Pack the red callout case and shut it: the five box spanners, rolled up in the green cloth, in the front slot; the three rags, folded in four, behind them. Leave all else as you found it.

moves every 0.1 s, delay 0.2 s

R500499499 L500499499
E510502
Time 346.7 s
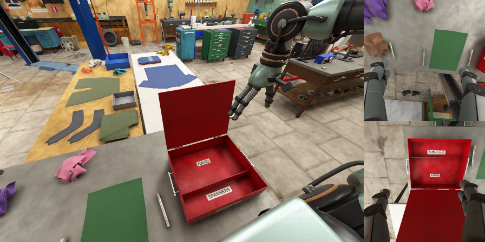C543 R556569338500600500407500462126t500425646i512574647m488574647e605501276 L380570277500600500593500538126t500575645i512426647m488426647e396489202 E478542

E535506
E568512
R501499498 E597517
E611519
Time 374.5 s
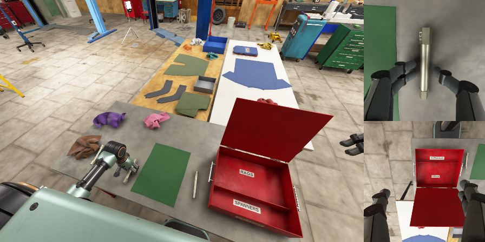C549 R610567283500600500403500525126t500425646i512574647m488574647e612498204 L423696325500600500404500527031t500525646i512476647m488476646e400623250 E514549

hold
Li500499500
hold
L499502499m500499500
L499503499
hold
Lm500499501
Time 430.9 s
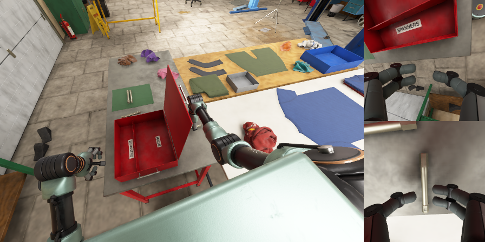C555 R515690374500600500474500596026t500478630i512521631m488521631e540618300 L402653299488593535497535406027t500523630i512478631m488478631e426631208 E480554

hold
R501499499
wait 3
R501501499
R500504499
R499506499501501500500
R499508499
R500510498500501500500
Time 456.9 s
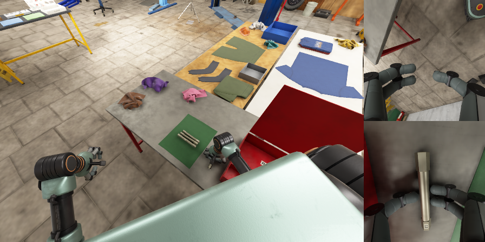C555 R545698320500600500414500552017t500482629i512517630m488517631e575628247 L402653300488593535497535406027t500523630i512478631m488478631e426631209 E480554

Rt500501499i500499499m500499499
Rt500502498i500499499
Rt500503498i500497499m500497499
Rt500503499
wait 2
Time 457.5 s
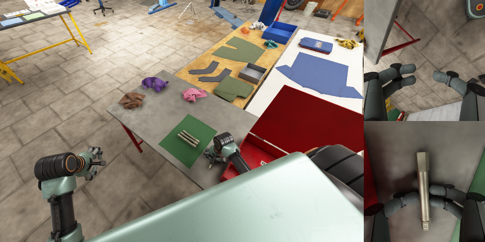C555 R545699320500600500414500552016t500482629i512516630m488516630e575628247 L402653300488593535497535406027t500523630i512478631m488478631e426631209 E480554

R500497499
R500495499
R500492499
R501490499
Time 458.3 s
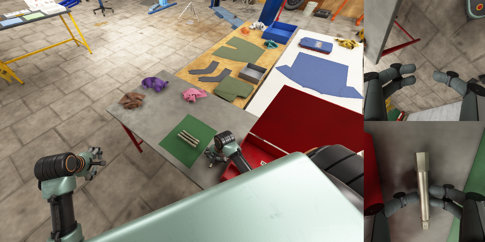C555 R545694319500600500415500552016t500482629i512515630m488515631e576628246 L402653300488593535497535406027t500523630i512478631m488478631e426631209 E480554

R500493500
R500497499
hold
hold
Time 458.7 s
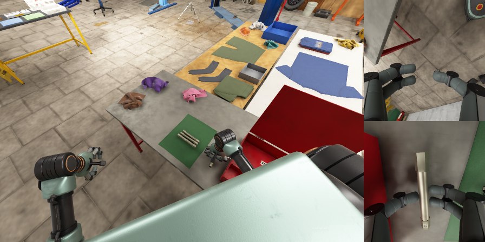C555 R545691320500600500414500552016t500482629i512515630m488515631e577628247 L402653300488593535497535406027t500523630i512478631m488478631e426631209 E480554

hold
R497492502500503500500
R493485506500506500500
R489484509500509500500
R486485511500512500500
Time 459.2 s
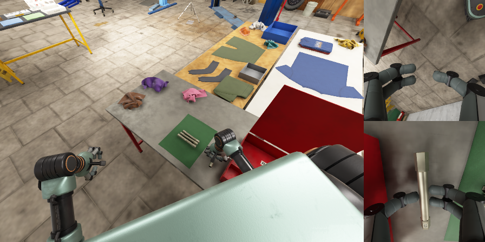C555 R544689320500600500416500554016t500482629i512515630m488515631e576628248 L402653300488593535497535406027t500523630i512478631m488478631e426631209 E480554

R486490511500514500500
R487494510500515500500
R488496510500515500500
R488497510500515500500
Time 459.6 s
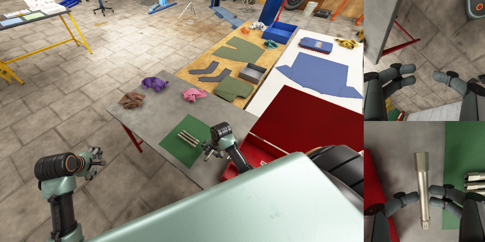C555 R539685325500600500427500569016t500482629i512515630m488515631e569630253 L402653300488593535497535406027t500523630i512478631m488478631e426631208 E480554

R488497510501516500500
R489497509501516500500
R490497509500515500500
R489498509500515500500
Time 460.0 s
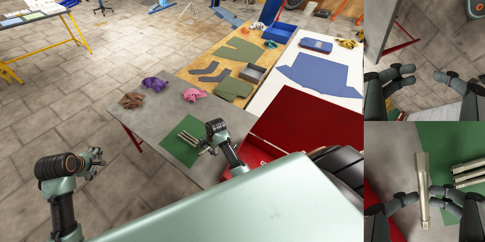C555 R533684330500600500446500584016t500482629i512515630m488515631e562632256 L402653300488593535497535406027t500523630i512478631m488478631e426631208 E480554

R489498509500515500500
R490498508500515500500
R490498509501515500500
R490498509501515500500
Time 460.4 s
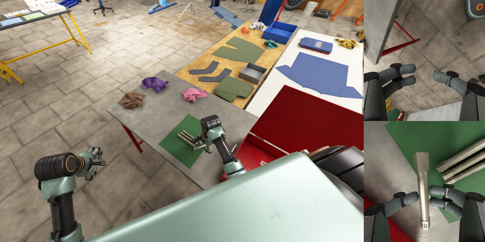C555 R529683334500600500466500594016t500482629i512515630m488515631e556632261 L402653300488593535497535406027t500523630i512478631m488478631e426631208 E480554

R490498508500515500500
R490498508500515500500
R489498508500516501500
R489499508500516500500
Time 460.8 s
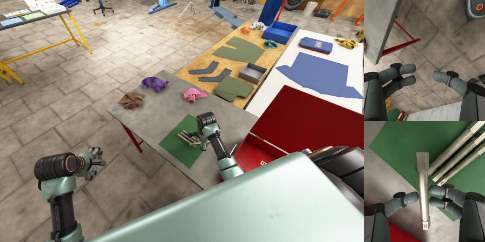C555 R524683338500600500489500599016t500482629i512515630m488515631e551632264 L402653300488593535497535406027t500523630i512478631m488478631e426631208 E480554

R490499508500515500500
R489498508501515500500
R489499507501515500500
R489501508500515500500
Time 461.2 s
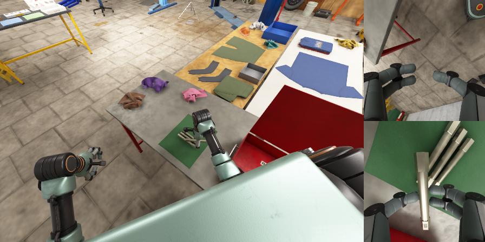C555 R520683342500600500512500599016t500482629i512515630m488515631e546631268 L402653300488593535497535406027t500523630i512478631m488478631e426631208 E480554

R489503507500515500500
R489504508500515500500
R489505508500516500500
R489506508501515501500
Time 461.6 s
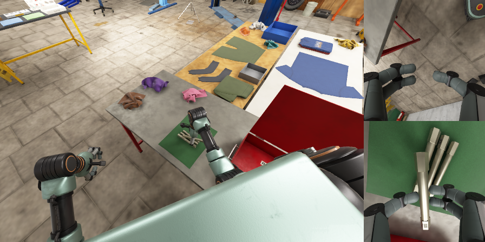C555 R514684346500600500535500594016t500482629i512515630m488515631e541630272 L402653299488593535497535406027t500523630i512478631m488478631e426631208 E480554

R490506506501513501500
R492505505500512500500
R494504503500509500500
R496502502500506500500
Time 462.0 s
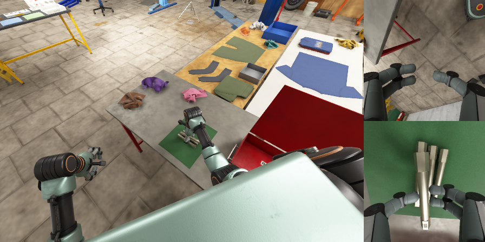C555 R510687349500600500554500584016t500482629i512515630m488515631e538628275 L402653299488593535497535406027t500523630i512478631m488478631e426631208 E480554

R499501501500503500500
R500502500
R501504500
R500504500
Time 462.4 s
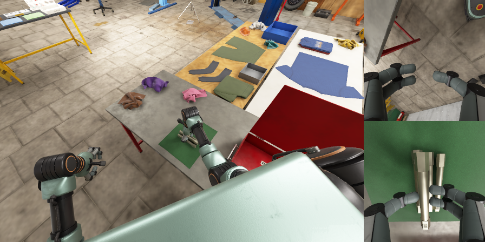C555 R508689351500600500561500579016t500482629i512515630m488515631e537628276 L402653299488593535497535406027t500523630i512478631m488478631e426631208 E480554

R500505499
R500505499
R500505499
R500504500
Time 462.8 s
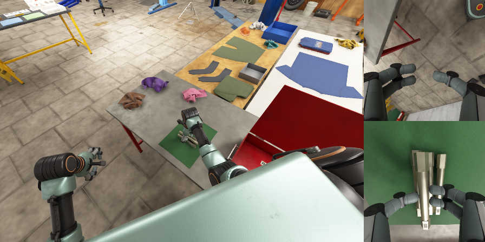C555 R508691351500600500561500579016t500482629i512515630m488515631e537628277 L402653299488593535497535406027t500523630i512478631m488478631e426631208 E480554

R501502499
R501501499
hold
hold
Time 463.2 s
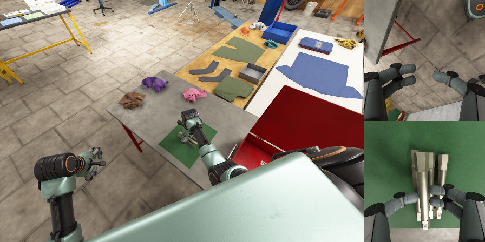C555 R508693351500600500561500579016t500482629i512515630m488515631e537628277 L402653299488593535497535406027t500523630i512478631m488478631e426631208 E480554

hold
R500499500
R500500500
R501500499
hold
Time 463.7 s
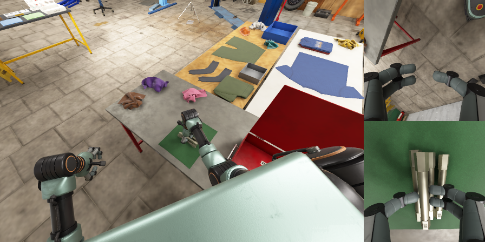C555 R508694351500600500561500579016t500482629i512515630m488515631e537628277 L402653299488593535497535406027t500523630i512478631m488478631e426631208 E480554

R501499499
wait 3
Rt500501499i500499499m500499499
Rt500501500i500499500m500499500
Rt500498500i500502500m500502500
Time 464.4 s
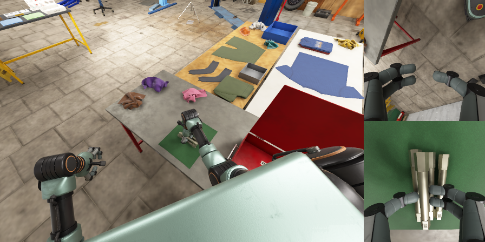C555 R508694351500600500561500579016t500482629i512515630m488515631e537628277 L402653299488593535497535406027t500523630i512478631m488478631e426631208 E480554

Rt500497500i500503500m500503500
Rt500496500i500504500m500504500
Ri500504500m500504500
hold
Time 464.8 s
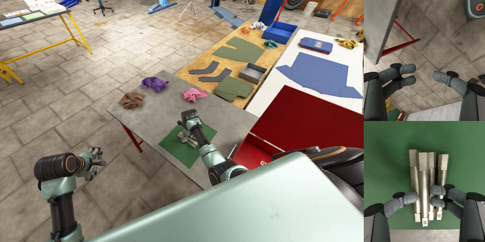C555 R508694351500600500561500579020t500480629i512518630m488518631e537628277 L402653299488593535497535406027t500523630i512478631m488478631e426631208 E480554

hold
hold
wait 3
R501489499t500501500i500499500m500499500
R501478498500499500500
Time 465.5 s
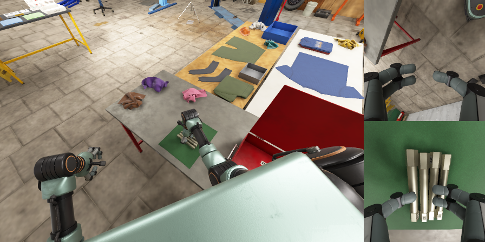C555 R508694351500600500561500579026t500478629i512521630m488521631e537628277 L402653299488593535497535406027t500523630i512478631m488478631e426631208 E480554

R503476497501495500500
R505478496501489500500
R507482495501485500500
R509485495501482500500
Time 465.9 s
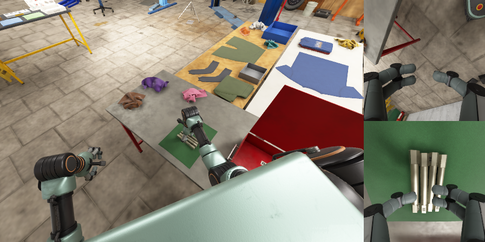C555 R509686350500600501556499583024t500479629i512520630m488520631e537628275 L402653299488593535497535406027t500523630i512478631m488478631e426631208 E480554

R511488493501482499500
R513489493501482499500
R514490492501482500500
R515492491501482500500
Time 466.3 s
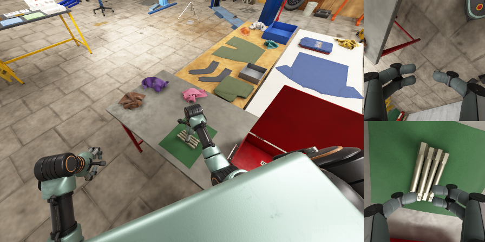C555 R512680348500600503533497594024t500479629i512520630m488520631e540630272 L402653299488593535497535406027t500523630i512478631m488478631e426631208 E480554

R515493491501481500500
R516493491501481500500
R515493491501482500500
R515494492502482499500
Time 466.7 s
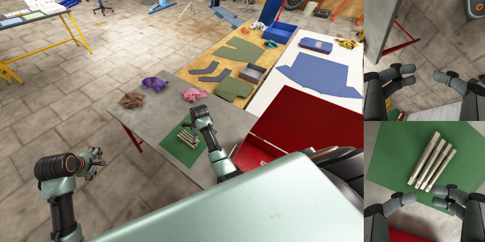C555 R519676345499600504505496600024t500479629i512520630m488520631e547631268 L402653300488593535497535406027t500523630i512478631m488478631e426631208 E480554

R514494492501482499500
R513493491501482500500
R512493491501482500500
R511493492502482499500
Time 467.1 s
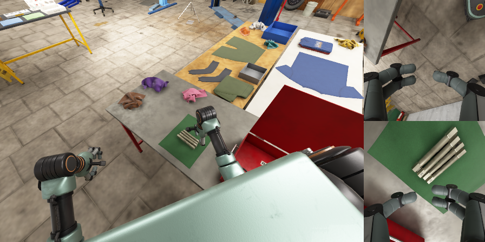C555 R525674341498600506478494597024t500479629i512520630m488520631e554632264 L402653300488593535497535406027t500523630i512478631m488478631e426631208 E480554

R510493493502482498500
R509493493502482498500
R509493493502482498500
R509493493502482498500
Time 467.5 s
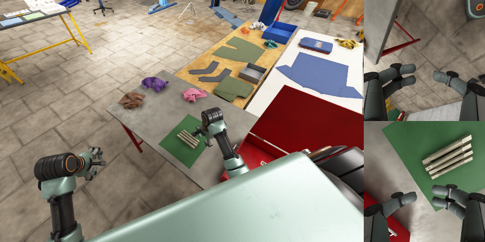C555 R529671338498600508452492587024t500479629i512520630m488520631e559632261 L402653300488593535497535406027t500523630i512478631m488478631e426631208 E480554

R509493493502482498500
R509493493502482498500
R509494492502482498500
R509493493502482498500
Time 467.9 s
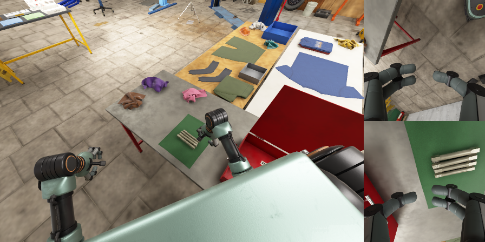C555 R533668336499599511430491571024t500479629i512520630m488520631e565631259 L402653300488593535497535406027t500523630i512478631m488478631e426631208 E480554

R508493493502482498500
R508494494502482498500
R508494493502482499500
R508494493502482499500
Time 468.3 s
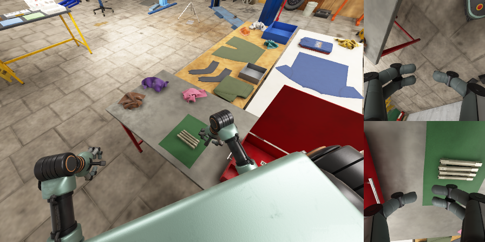C555 R536666333498599514413492549024t500479629i512520630m488520631e572630256 L402653300488593535497535406027t500523630i512478631m488478631e426631208 E480554

R508495493502482498500
R507494494503482498500
R507494493502482498500
R507495493502482498500
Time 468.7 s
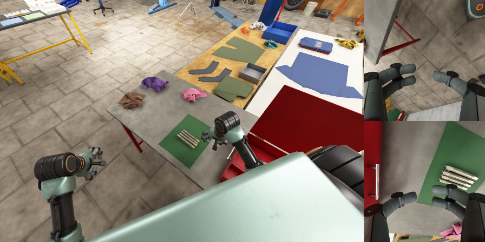C555 R539663331497599516403493523024t500479629i512520630m488520631e581627254 L402653300488593535497535406027t500523630i512478631m488478631e426631209 E480554

R507496494502482498500
R506495494502482498500
R505495494502484499500
R505496495502486499500
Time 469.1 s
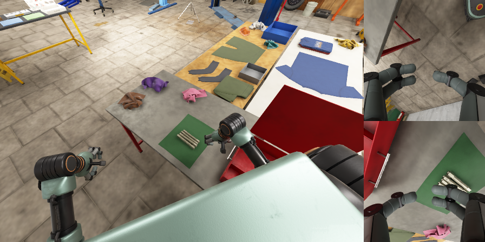C555 R542662328495598518400496495024t500479629i512520630m488520631e590623254 L402653300488593535497535406027t500523630i512478631m488478631e426631209 E480554

R504498496502490499500
R502498496501493499500
hold
R500498499500499500500
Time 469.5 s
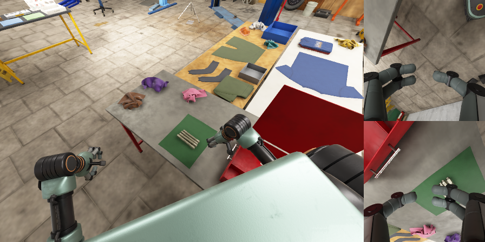C555 R544660327493598520403498476024t500479629i512520630m488520631e596619254 L402653300488593535497535406027t500523630i512478631m488478631e426631209 E480554

hold
hold
hold
B496499501
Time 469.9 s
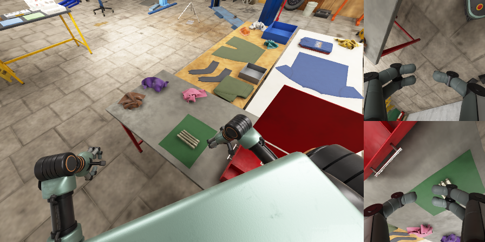C555 R544660326493598520403498474024t500479629i512520630m488520631e597618254 L402653300488593535497535406027t500523630i512478631m488478631e426631209 E480554

B489496502
B480493503
B472490504
B465487505
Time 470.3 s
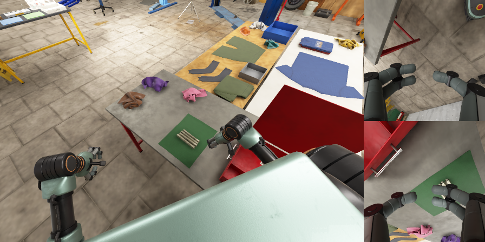C555 R545660326493598519403498474024t500479629i512520630m488520631e599618251 L402653299488593535497535406027t500523630i512478631m488478631e428631206 E480554

L502498497 B459484506
B453482507
B448481508
B443479508
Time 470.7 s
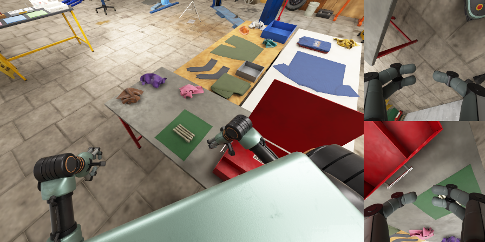C555 R544660326493598520403498474024t500479629i512520630m488520631e599618252 L402653299488593535497535406027t500523630i512478631m488478631e428631206 E480554

B439477509
B436476510
B435476510
B434476510
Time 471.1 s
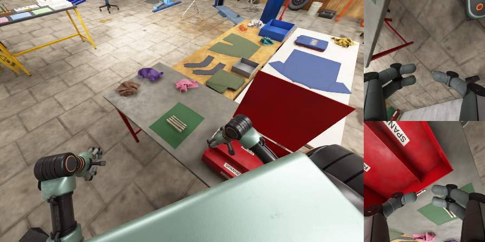C555 R544660326493598519403498474024t500479629i512520630m488520631e600618251 L402653299488593535497535406027t500523630i512478631m488478631e429631204 E480554

B435476510
R499500501 B436476510
B439477509
B441478509
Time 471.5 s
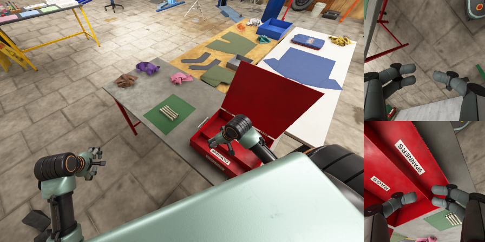C555 R544660327493598520403498474024t500479629i512520630m488520631e599618252 L401653300488593535497535406027t500523630i512478631m488478631e428631206 E480554

B446480508
B449481507
B455483507
B463486506
